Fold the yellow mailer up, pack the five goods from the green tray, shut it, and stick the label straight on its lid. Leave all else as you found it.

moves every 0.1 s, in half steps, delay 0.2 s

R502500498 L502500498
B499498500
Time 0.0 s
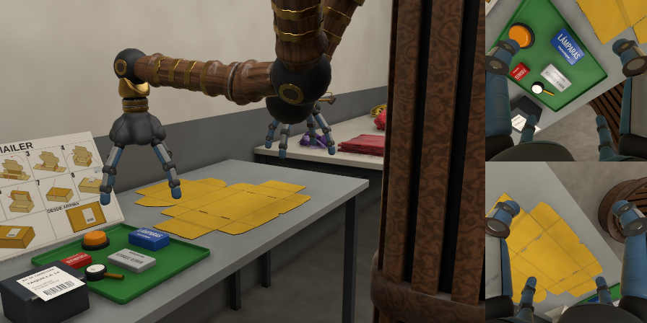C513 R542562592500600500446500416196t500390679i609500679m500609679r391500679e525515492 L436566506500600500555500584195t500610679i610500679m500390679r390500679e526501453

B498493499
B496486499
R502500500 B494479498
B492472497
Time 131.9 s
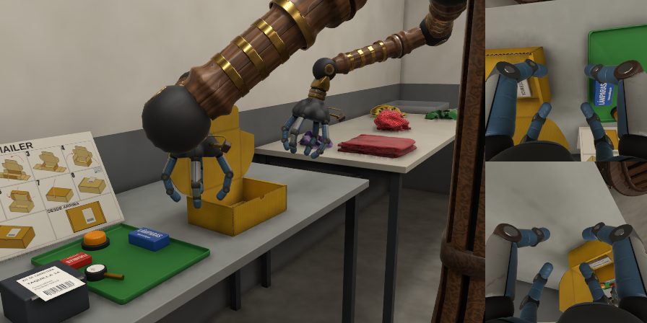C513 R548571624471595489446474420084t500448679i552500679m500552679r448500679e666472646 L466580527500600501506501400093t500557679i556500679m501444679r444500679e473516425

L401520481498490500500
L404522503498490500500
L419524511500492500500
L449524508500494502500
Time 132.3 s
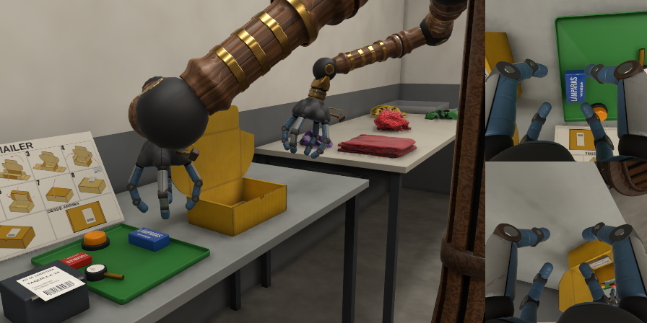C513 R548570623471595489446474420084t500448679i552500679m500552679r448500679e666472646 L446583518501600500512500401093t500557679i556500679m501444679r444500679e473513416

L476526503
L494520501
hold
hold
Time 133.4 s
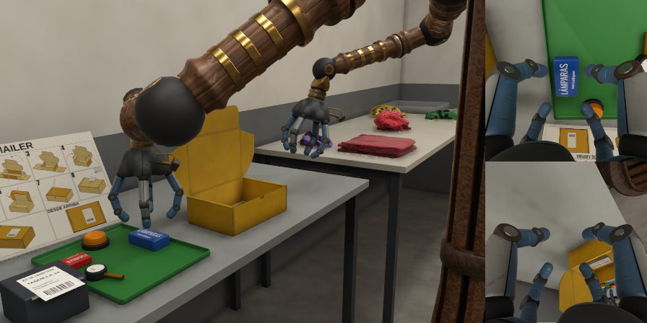C513 R548571624471595489446474420084t500448679i552500679m500552679r448500679e666472646 L436589519500600500515500401093t500557679i556500679m501444679r444500679e471512422

L500532500t500506500i507500500m499493500r493500500
L500536498t500507500e505506505
L500534498t500505500m500494500r494500500e503506506
L500536498e507510505
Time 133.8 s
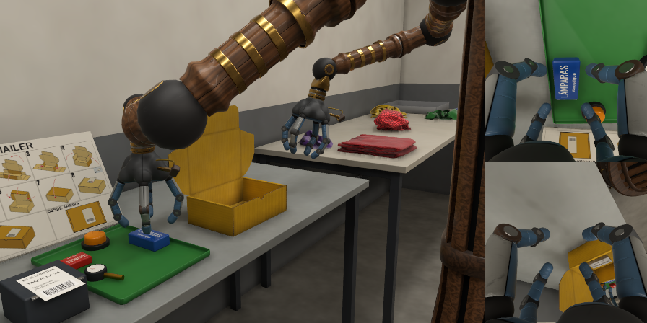C513 R548571624471595489446474420084t500448679i552500679m500552679r448500679e666472646 L436594520500600500515500401100t500560679i560500679m500441679r441500679e472514422

L502536500
L500524498
L500512498
L500506498
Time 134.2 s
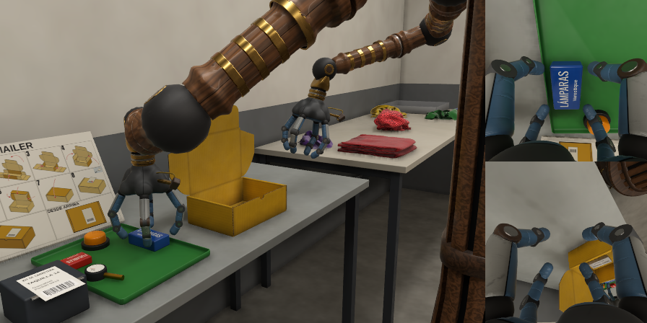C513 R548570624471595489446474420084t500448679i552500679m500552679r448500679e666472646 L436602520500600500515500401107t500563679i563500679m500437679r437500679e473516424

hold
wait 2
Lt500495500i495500500m500505500r505500500
hold
Lt500495500i495500500r505500500
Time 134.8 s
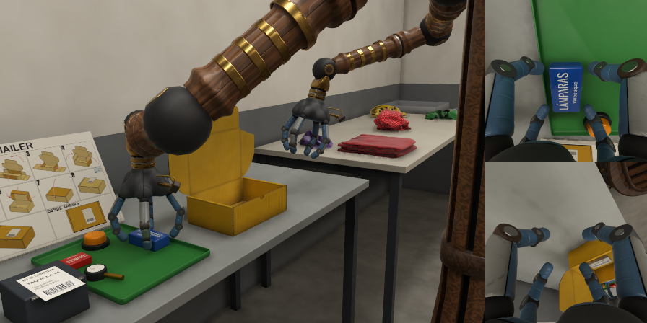C513 R548571624471595489446474420084t500448679i552500679m500552679r448500679e666472646 L435603520500600500515500401107t500563679i563500679m500437679r437500679e473516424

Lt500495500i495500500m500505500r505500500
Lt500495500i495500500m500505500r505500500
Lt500494500i495500500m500505500r505500500
Lt500494500i495500500m500505500r505500500
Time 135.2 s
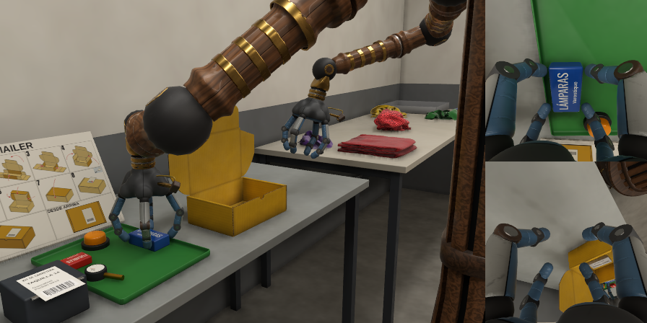C513 R548571624471595489446474420084t500448679i552500679m500552679r448500679e666472646 L435603520500600500515500401093t500556679i557500679m500443679r443500679e473516424

Lt500494500i495500500m500505500r505500500
Lt500499500i499500500m500505500r505500500
Lt500498500i499501500m500501500r501500500
Lt500492498i490501498m500508498r508499498
Lt500486496i481501495m500517495r516499495
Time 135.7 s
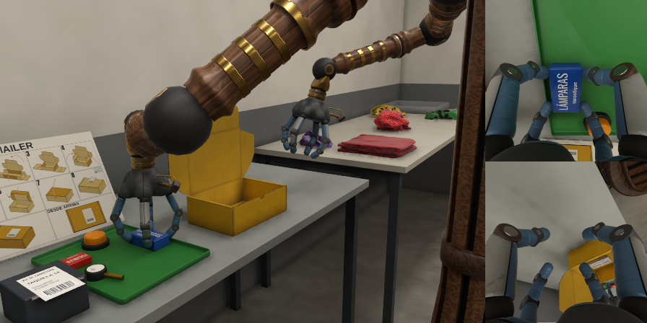C513 R548571624471595489446474420084t500448679i552500679m500552679r448500679e666472646 L435603520500600500515500401083t500551679i553499679m500448679r449501679e473516424

Lt500483494i476501492m499523493r522499493
Li477503492m498520493
Li479507492m496517494r517495494
Li481510493m494517494r514492495
Li483512494m493516494r513490495
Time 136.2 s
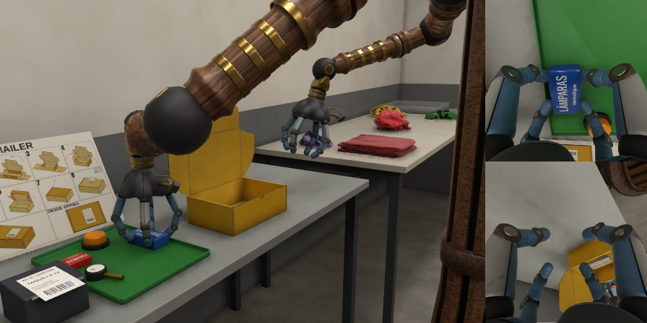C513 R548571624471595489446474420084t500448679i552500679m500552679r448500679e666472646 L435603520500600500515500401072t500546678i547494678m504454678r456505677e473516424

Li483513494
Li483514494m492517494r513489495
L504472498
L508422497i483515494m491517494r513488496
L531402492500502500500i483516494r512487496e485472474
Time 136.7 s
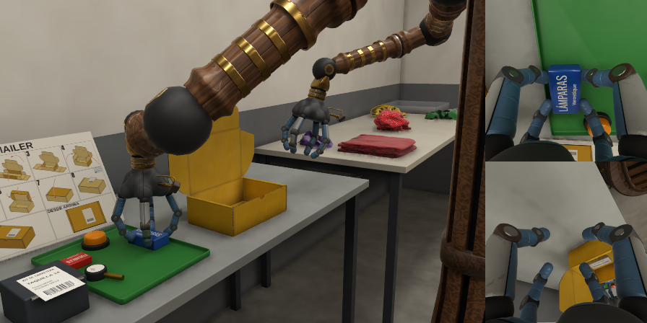C513 R548571624471595489446474420084t500448679i552500679m500552679r448500679e666472646 L435602520500600500515500401072t500546678i546494677m504454677r457505677e473516424

L567416488500504500500e496482466
L593436489500506498500i483517494m490517494r513486495e508498469
L606452494500506498500e512506481
L603468520498506498500m488517494r512486495
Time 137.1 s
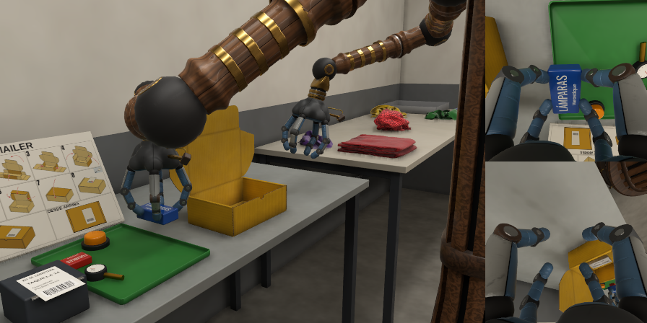C513 R548570623471595489446474420084t500448679i552500679m500552679r448500679e666472646 L445583518499600501514501401072t500546678i546495677m504454677r457504677e472512418

L589482558498506498500
L580494585r512485495
L575500594
L571500594m487517494e491510600
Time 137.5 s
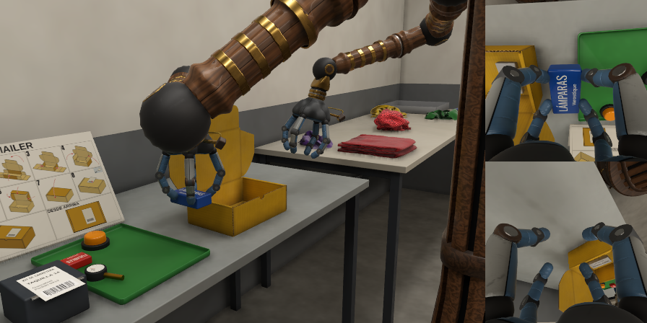C513 R548570623471595489446474420084t500448679i552500679m500552679r448500679e666472646 L466577526499600500509500400072t500546678i545496677m504454677r457503677e473515420

L569500595e495506599
L569500595t501487495m485517494e504508600
L569500595e508506602
L569500595e512502601
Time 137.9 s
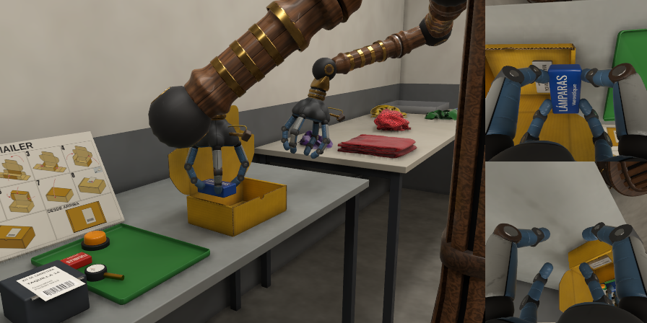C513 R548570624471595489446474420084t500448679i552500679m500552679r448500679e666472646 L482577548500600499509499400072t500546678i546495678m504454677r456504677e472517443

L569500595e516498601
L560520586e522502588
L544554567e529512563
L525584543e532522535
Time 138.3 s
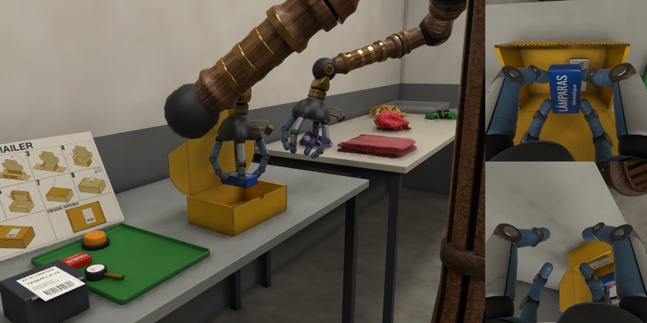C513 R548571624471595489446474420084t500448679i552500679m500552679r448500679e666472646 L497578570500600499509499400073t500546678i546495678m504454677r456504677e474518467

L506604517e529530509
L496592502e523528493
L496556496e513516490
L496524496
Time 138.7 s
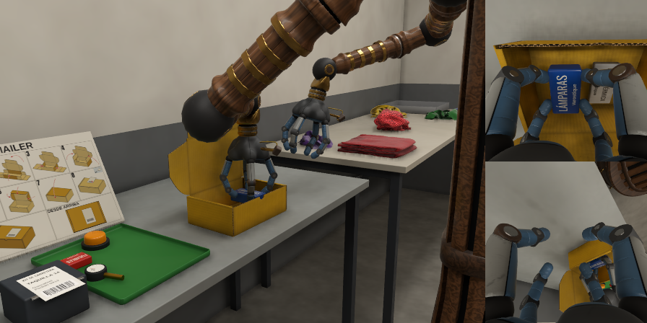C513 R548571624471595489446474420084t500448679i552500679m500552679r448500679e666472646 L502597578500600498509498400073t500546678i546495678m504454677r456504677e481522477

L498510496
L500506498
hold
hold
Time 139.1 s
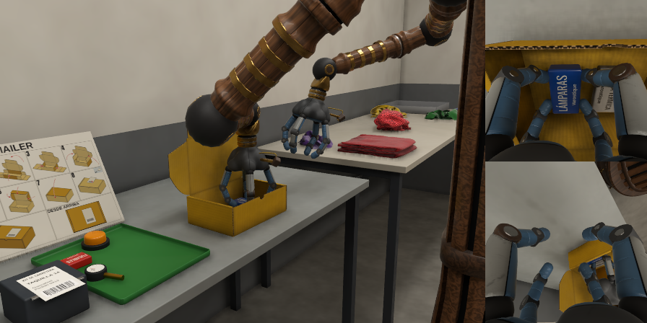C513 R548571624471595489446474420084t500448679i552500679m500552679r448500679e666472646 L501602578500600500509500400073t500546678i546495678m504454677r456504677e483524476

hold
hold
Lt501486495i482517493m484517493
L500500496
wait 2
Lt501486495
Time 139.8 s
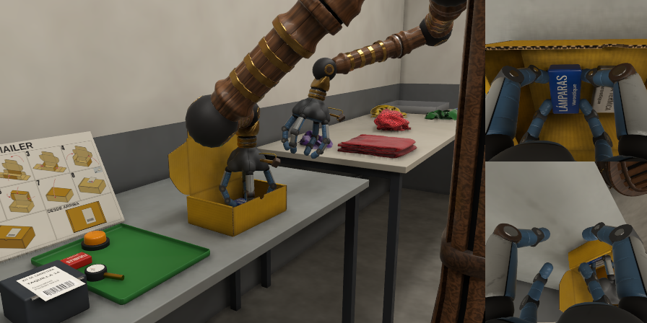C513 R548571624471595489446474420084t500448679i552500679m500552679r448500679e666472646 L501603578500600500509500400073t500546678i546495678m504454677r456504677e483524476

Lt501486495
Lt501490496i486508495m493514495r511494497
Lt500496499i495504499m496505499r503496499
Lt500501500i500501500m500499500r500499500
Lt500501500i501501500m500498500r499499500
Lt500502500i502501500m499498500r498499500
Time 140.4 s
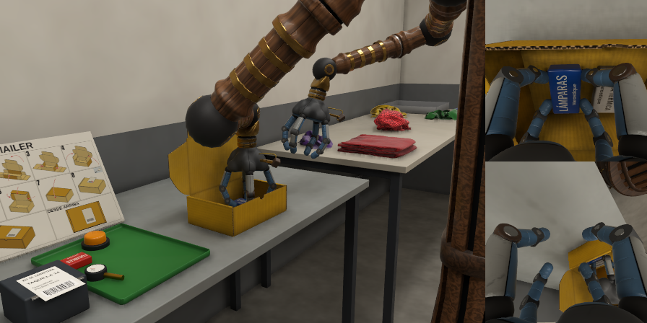C513 R548571624471595489446474420084t500448679i552500679m500552679r448500679e666472646 L501603578500600500509500400074t500547678i547494678m504453678r456505677e483524476

Lt500502500i502502500m499498500r497498500
Lt500505500i504503500m498496500r494498500
Lt500506500i505505500m497494500r493496501
Li505505501m497495501r494496502
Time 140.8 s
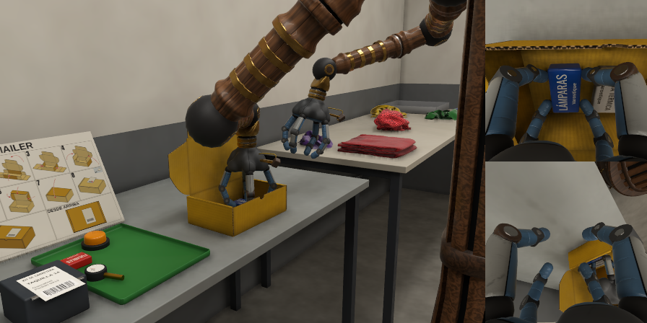C513 R548571624471595489446474420084t500448679i552500679m500552679r448500679e666472646 L501603578500600500509500400079t500550678i550494678m504450678r453504677e483524476

Lt500501501i502503501m498498501
L502492496m498500501
L504450496i500501500
L501406492
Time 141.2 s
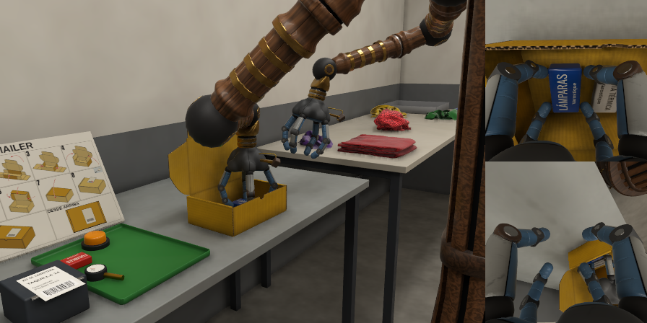C513 R548571624471595489446474420084t500448679i552500679m500552679r448500679e666472646 L501602578500600500509500400089t500554679i555499679m501445679r446500679e483524476

L487398473e468472482
L472416451e463474460
L455452427
L439484410
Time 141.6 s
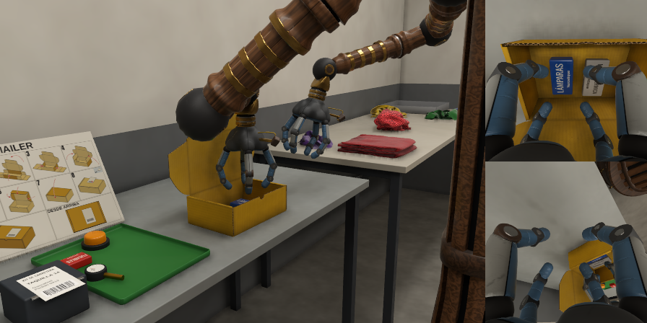C513 R548571624471595489446474420084t500448679i552500679m500552679r448500679e666472646 L499584574499600501509501400088t500554679i554500679m500446679r446500679e478520473

L434498401e484500401
L434500399e486496399
L432500401e490494400
L432502401e495490404
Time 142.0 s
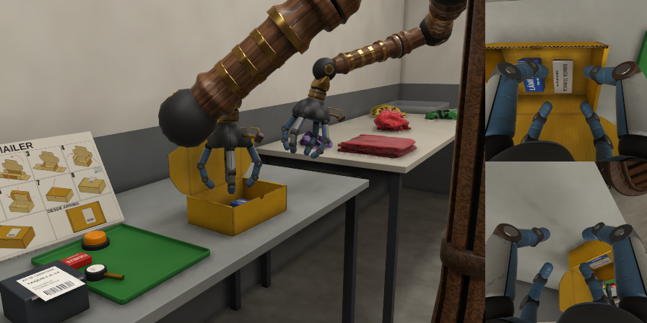C513 R548570624471595489446474420084t500448679i552500679m500552679r448500679e666472646 L486580555499600501509501400088t500554679i555500679m500446679r446500679e473519454

L432502401e499486405
L432500401e504484409
L433500405498498500500e506484413
L429502412498496500500e507482425
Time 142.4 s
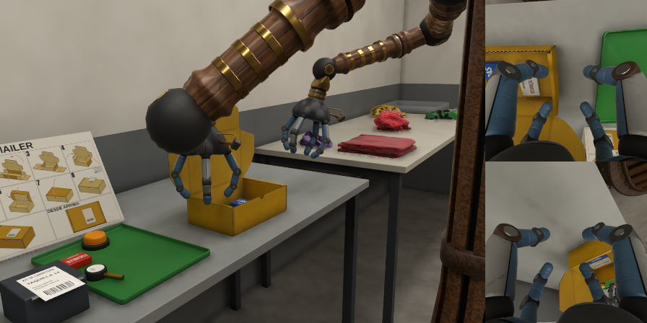C513 R548570624471595489446474420084t500448679i552500679m500552679r448500679e666472646 L471580533500600501509501400088t500554679i555500679m500446679r446500679e473518431

L412504438498496500500e499478454
L397506466498494500500e486476487
L390508491498494500500e476476515
L386510503500494500500e471474532
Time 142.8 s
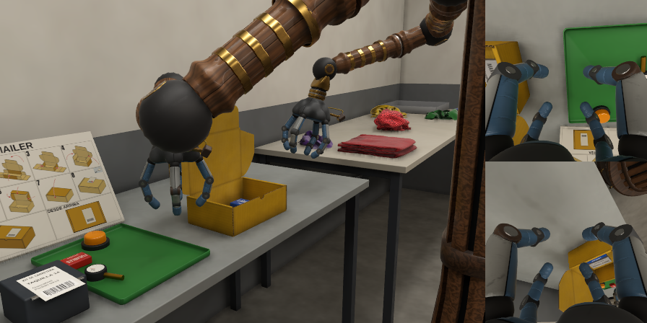C513 R548570623471595489446474420084t500448679i552500679m500552679r448500679e666472646 L453581517500600500512500401088t500554679i555500679m500446679r446500679e474514415

L386510509e470474540
L386508509500496502500e471472544
L388510509500494502500e472472550
L388510509500494504500e474472553
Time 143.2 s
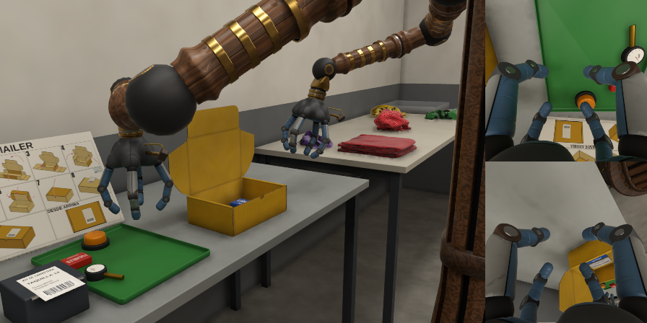C513 R548571624471595489446474420084t500448679i552500679m500552679r448500679e666472646 L427583518501600500515499401088t500554679i554500679m500446679r446500679e468508421

L402510507500494504500e480478553
L420512507e485482548
L450518506502498504500e492492535
L480524502
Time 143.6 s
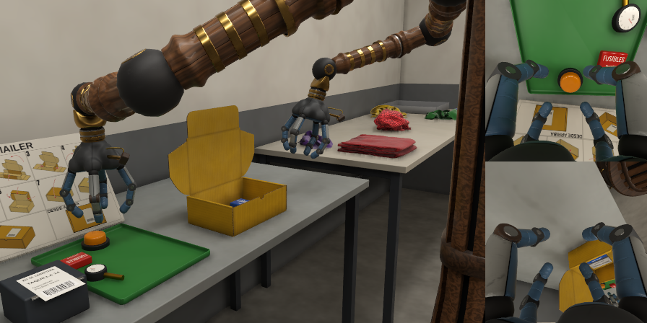C513 R548571624471595489446474420084t500448679i552500679m500552679r448500679e666472646 L404585519502600500520499402088t500554679i554500679m500446679r446500679e462502433

L496516500
hold
hold
hold
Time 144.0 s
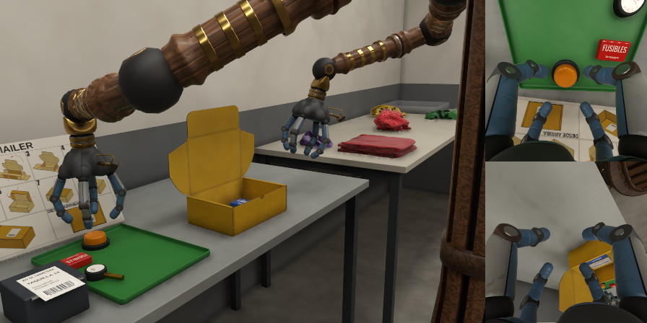C513 R548571623471595489446474420084t500448679i552500679m500552679r448500679e666472646 L399589520501600500520500402088t500554679i554500679m500446679r446500679e461501438

hold
hold
L502500500
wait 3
L502514498t500494500i495500500m500505500r505500500
L504530498
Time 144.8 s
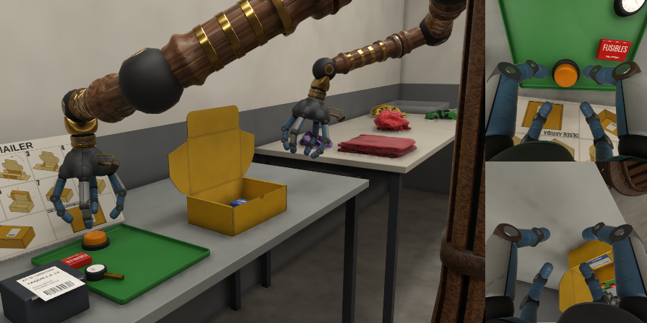C513 R548571624471595489446474420084t500448679i552500679m500552679r448500679e666472646 L399589520500600500520500402088t500554679i554500679m500446679r446500679e461501438

L504534500t500494499i495500500m500505500r505500500
L504532498t500496500i495500500m500505500r505500500
L504536498t500497500i495500500m500505500r505500500
L502538498t500497499i497500499m500504499r503500499
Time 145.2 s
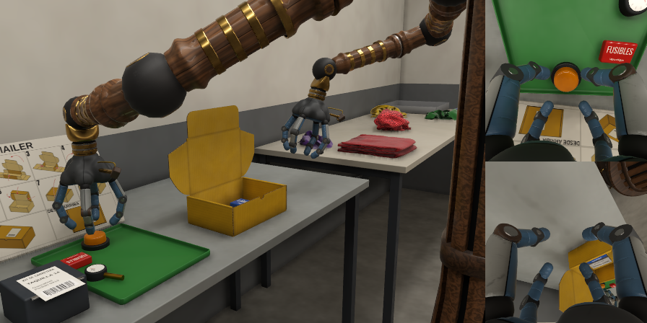C513 R548571624471595489446474420084t500448679i552500679m500552679r448500679e666472646 L399594520500600500520500402078t500548679i550500679m500451679r451500679e462503440

L500526500t500492497i490500497m500510497r510500497
L500514500t500499500i499500500m500501500r501500500
L502506498t500502501m500498501
hold
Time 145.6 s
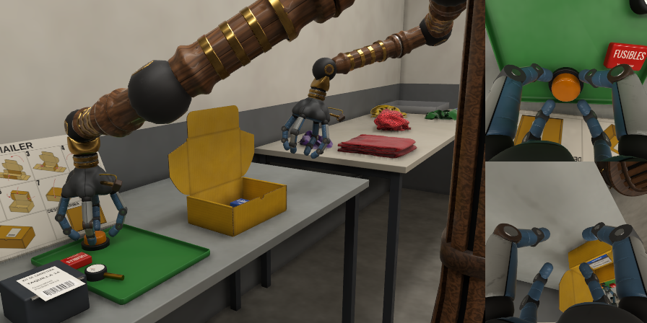C513 R548571624471595489446474420084t500448679i552500679m500552679r448500679e666472646 L399602520500600500520500402066t500542678i544500678m500457678r457500678e464506442

hold
hold
Lt500495500i496500500m500505500r504500500
hold
Lt500495500i496500500m500505500r504500500
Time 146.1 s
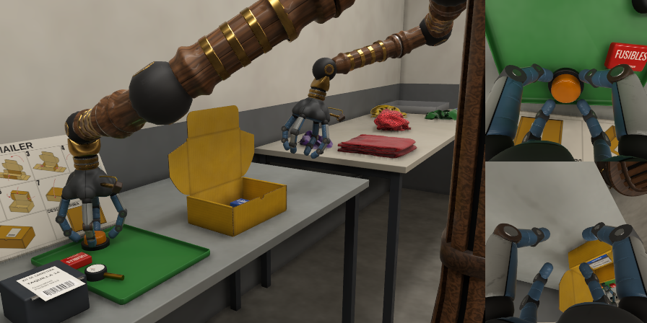C513 R548571624471595489446474420084t500448679i552500679m500552679r448500679e666472646 L399603520500600500520500402069t500544679i544500678m500456679r456500679e464507442

Lt500495500i496500500m500505500r504500500
Lt500496500i496500500m500505500r504500500
Lt500495500i496500500m500505500r504500500
Lt500495500i496500500m500505500r504500500
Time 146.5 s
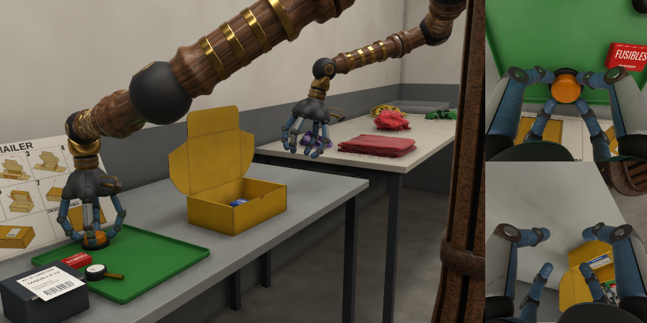C513 R548571624471595489446474420084t500448679i552500679m500552679r448500679e666472646 L399603520500600500520500402057t500538679i540500678m500461679r460500679e464507442

Lt500495500i496500500m500505500r504500500
Lt500501500i496500500m500500499r504500500
Li501500500m500500499r504500500
Li501500500r505500500
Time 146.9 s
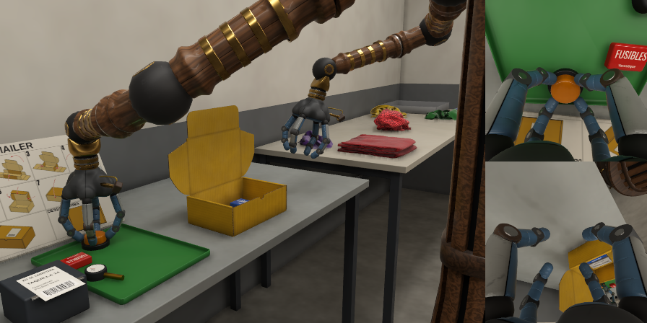C513 R548571624471595489446474420084t500448679i552500679m500552679r448500679e666472646 L399603520500600500520500402048t500533679i536500679m500466679r465500679e464507442

Lt500494498i494500498m500507498r505500498
Lt500488496i485500494m500515494r512500494
Lt500484493i477500490m500522490r519500490
Lt500484493i477500490m500522490r520500490
Lt500485493r520500490
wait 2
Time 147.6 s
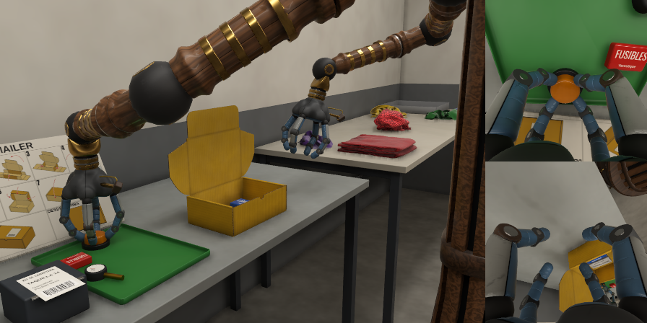C513 R548571624471595489446474420084t500448679i552500679m500552679r448500679e666472646 L399603520500600500520500402045t500532678i534500678m499467678r469500678e464507442

L506450499e488478481
L520404498e483468458
L554410494500502500500e496484444
L592444491500504500500e511508440
L609466489498506500500e521518441
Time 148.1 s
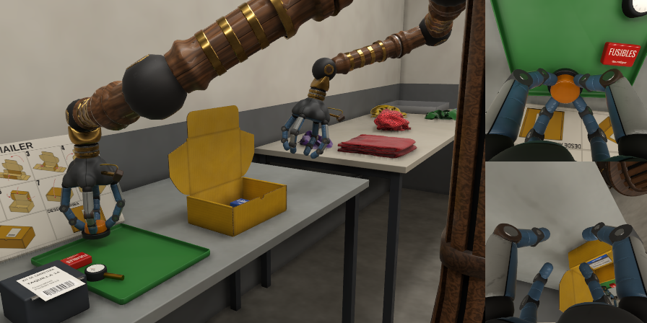C513 R548571624471595489446474420084t500448679i552500679m500552679r448500679e666472646 L401592520500600501520501402045t500532678i534499679m499467678r469500678e462503437

L615476489e524522449
L617480488500504496500e525524455
L619482488500506496500e526522461
L620482490e524522467
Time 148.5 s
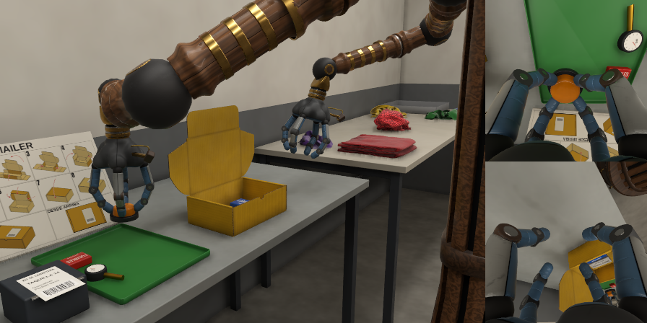C513 R548570624471595489446474420084t500448679i552500679m500552679r448500679e666472646 L424583518498600500517501401045t500532678i534499679m499467678r469500678e467506423

L618480494500504498500
L611484515500506496500i478501490m501522490r519499491
L604490542498506496500
L589494570
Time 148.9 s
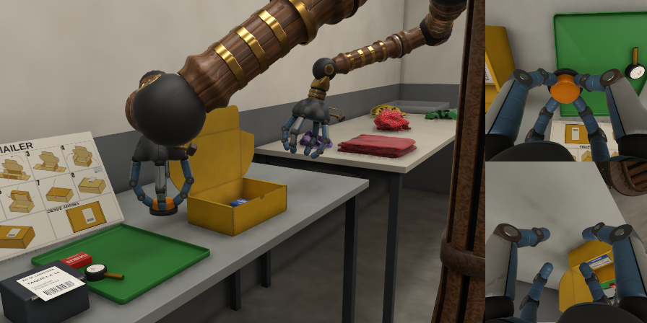C513 R548571623471595489446474420084t500448679i552500679m500552679r448500679e666472646 L450578517498600501514501401045t500532678i534499679m499467678r469500678e473512414

L577498590e488512588
L572500596e489510598
L569500595e495512599
L569500595e501510598
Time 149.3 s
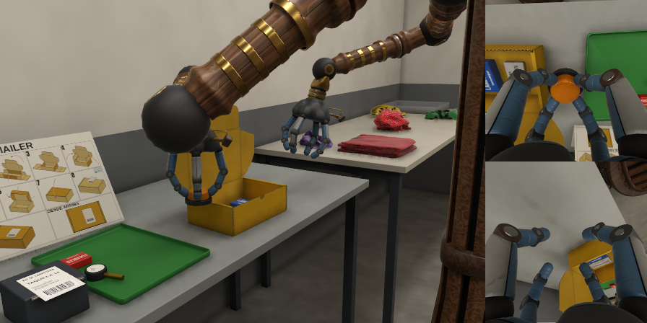C513 R548571624471595489446474420084t500448679i552500679m500552679r448500679e666472646 L470577531500600500511500401045t500532678i534500679m499467678r469500678e472516428

L567500595e505506598
L569500595e510504600
L569500593e514502599
L565506593e519500596
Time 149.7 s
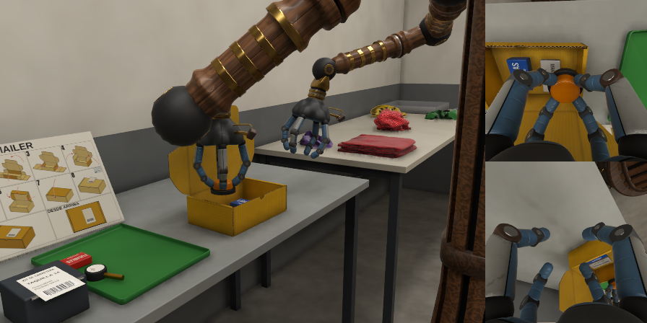C513 R548570624471595489446474420084t500448679i552500679m500552679r448500679e666472646 L485577553500600499511499401045t500532678i534500679m499467678r469500678e472518451

L558522586e524500588
L537560558e528512553
L511588529e528524519
L499572508e518522498
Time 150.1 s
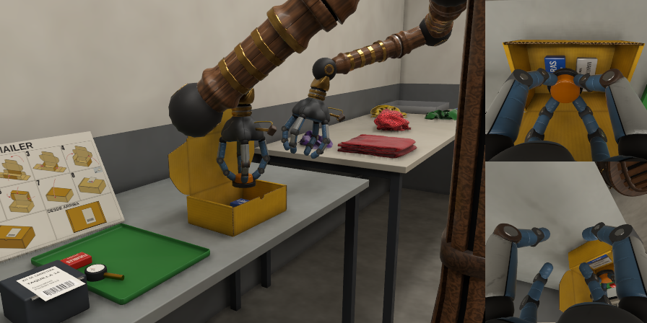C513 R548571624471595489446474420084t500448679i552500679m500552679r448500679e666472646 L499579574500600498511498401045t500532678i534500679m500467678r469500678e476518474

L498536500
L498514496
L500508496
hold
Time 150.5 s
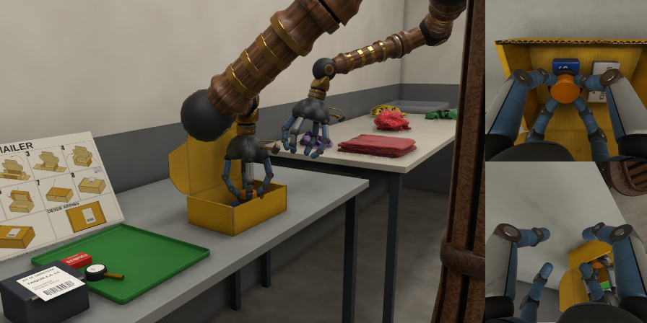C513 R548571624471595489446474420084t500448679i552500679m500552679r448500679e666472646 L501594578500600499511499401045t500532678i534500679m500467678r469500678e481521477

hold
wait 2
Li477501489r518498491
L500500496
hold
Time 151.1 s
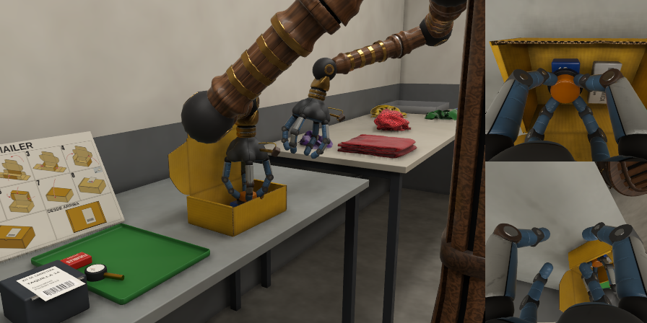C513 R548571624471595489446474420084t500448679i552500679m500552679r448500679e666472646 L501595578500600500511500401045t500532678i534500679m500467678r469500678e481522476

hold
L500498498
hold
Lt500488495i483501492m501517492r514499494
Lt500496498i494500498m500506498r505500498
Lt500501500i501500500m500499500r499500500
Lt500501500i501500500m500499500r499500500
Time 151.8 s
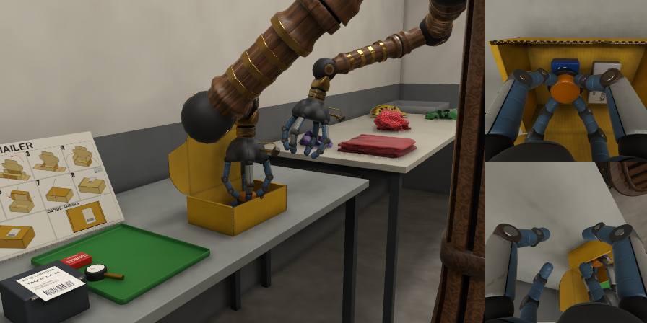C513 R548571624471595489446474420084t500448679i552500679m500552679r448500679e666472646 L501595578500600500511500401045t500532678i534500679m500467678r469500678e481522476

Lt500502500i501500500m500499500r498500500
Lt500502500i502500500m500498500r498500500
Lt500506500i505500500m500494500r494500500
Lt500506500i506500500m500494500r493500500
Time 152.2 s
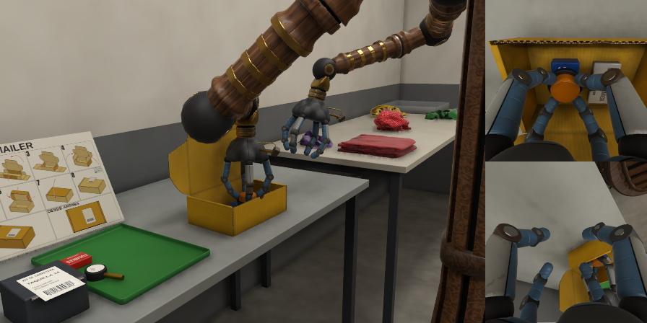C513 R548571624471595489446474420084t500448679i552500679m500552679r448500679e666472646 L501595578500600500511500401049t500534679i537500679m500465679r467500678e481522476

Lt500505500i503500500r494500500
hold
L500492496
L496450486
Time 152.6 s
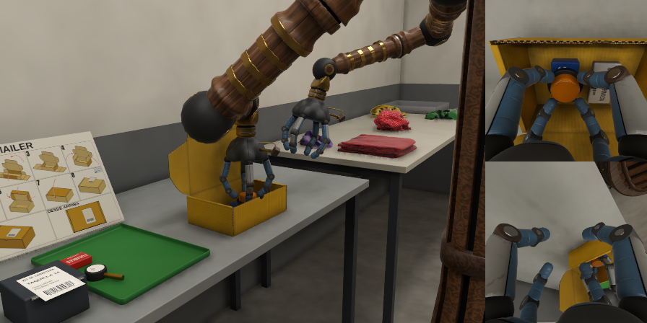C513 R548571624471595489446474420084t500448679i552500679m500552679r448500679e666472646 L501595578500600500511500401061t500541679i542500679m500459679r461500678e481522476

L491410473
L467428439e467482445
L441468410e470492411
L429490395e478498394
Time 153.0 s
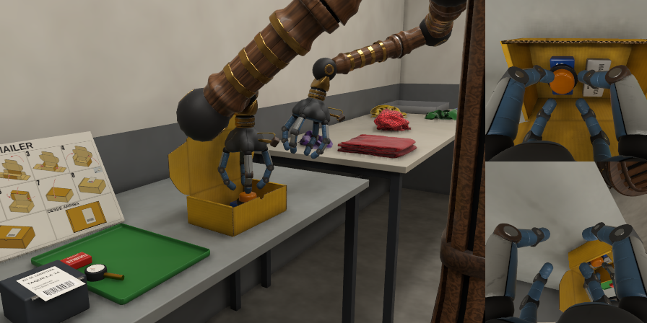C513 R548571624471595489446474420084t500448679i552500679m500552679r448500679e666472646 L500584575500600500511500401063t500541679i542500679m500459679r459500678e478520473

L429498391e485498391
L429502393e491496392
L429502393e496492394
L427500392e498488396
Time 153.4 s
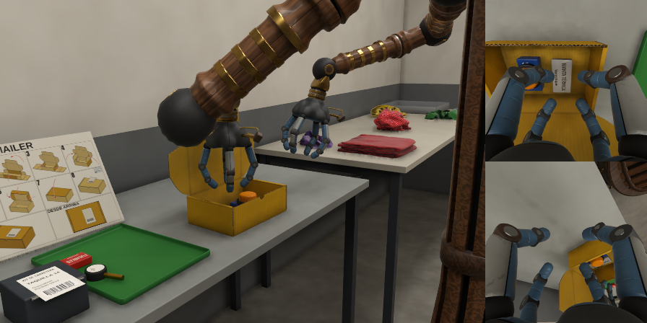C513 R548571624471595489446474420084t500448679i552500679m500552679r448500679e666472646 L485580554500600501511501401063t500541679i542500679m500459679r459500678e473519451

L427500394e502484399
L427502396498492500500e509486406
L424502400498484500500e514488414
L411504414498480500500e510486434
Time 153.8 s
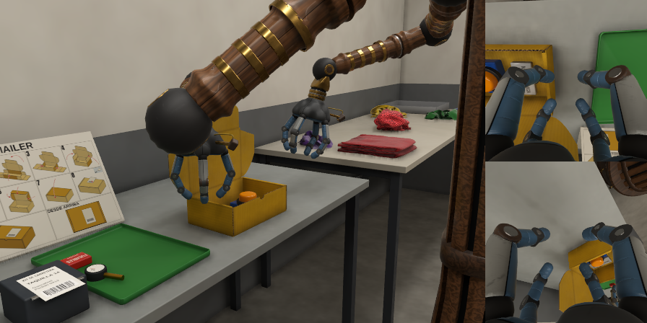C513 R548571624471595489446474420084t500448679i552500679m500552679r448500679e666472646 L469580531500600501511501401063t500541679i542500679m500459679r459500678e473517427

L397506429498480500500e503482457
L391510442498478500500e495482476
L387510449500478500500
L386510451500478502500
